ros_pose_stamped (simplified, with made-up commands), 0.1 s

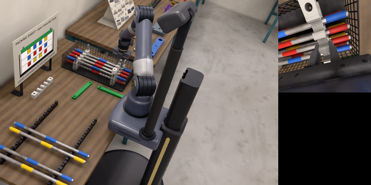R 328 -355 925, 0 0 -100, -100 -2 0, 24. Base. Camera -186 1260 2137, 16 -75 -64, -91 -36 21
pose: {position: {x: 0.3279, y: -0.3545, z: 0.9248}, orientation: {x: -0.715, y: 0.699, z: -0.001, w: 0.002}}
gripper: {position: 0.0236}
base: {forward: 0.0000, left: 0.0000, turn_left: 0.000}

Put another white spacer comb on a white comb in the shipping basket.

pose: {position: {x: 0.3274, y: -0.3544, z: 0.9003}, orientation: {x: -0.715, y: 0.699, z: -0.001, w: 0.002}}
gripper: {position: 0.0000}
base: {forward: 0.0000, left: 0.0001, turn_left: 0.000}
